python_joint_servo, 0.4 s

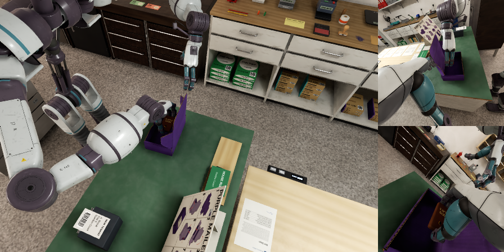R joints 72 46 -82 121 72 -51 -25, 496 -2 955, 16 1 -99, -5 100 0, 85, tips 22 6 153, 29 111 154, 6 111 154. L joints 78 72 -76 120 101 -61 -15, 492 237 1058, -25 -1 -97, -46 88 12, 119, tips 21 44 130, 30 -159 130, 6 -160 132. Torso joints 554. Base. Camera 821 -627 1879, -19 56 -81, 94 35 3
right.servo_j([1.254, 0.807, -1.435, 2.113, 1.262, -0.893, -0.429])
right.gripper.move(0.085)
right.move_thumb(0.022, 0.006, 0.153)
right.move_index(0.029, 0.111, 0.154)
right.move_middle(0.006, 0.111, 0.154)
left.servo_j([1.365, 1.248, -1.320, 2.099, 1.756, -1.067, -0.257])
left.gripper.move(0.119)
left.move_thumb(0.021, 0.044, 0.130)
left.move_index(0.030, -0.159, 0.130)
left.move_middle(0.006, -0.160, 0.132)
torso.move(0.554)
base.move(0.000, 0.000, 0.000)

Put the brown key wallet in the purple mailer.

right.servo_j([1.190, 0.780, -1.465, 2.021, 1.227, -0.826, -0.500])
right.gripper.move(0.070)
right.move_thumb(0.022, 0.020, 0.154)
right.move_index(0.029, 0.101, 0.155)
right.move_middle(0.006, 0.105, 0.154)
left.servo_j([1.366, 1.249, -1.319, 2.100, 1.756, -1.067, -0.257])
left.move_thumb(0.022, 0.044, 0.130)
